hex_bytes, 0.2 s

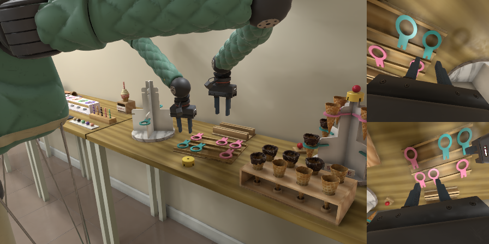R 152 372 1159, 0 100 0, -81 0 58, 39. L -12 470 1216, 6 99 12, -93 1 38, 39. Base. Camera 555, -1 33 94, 100 4 0

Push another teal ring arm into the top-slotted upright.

7FD805800800800800A618217F880A7F17F884AA61800800800
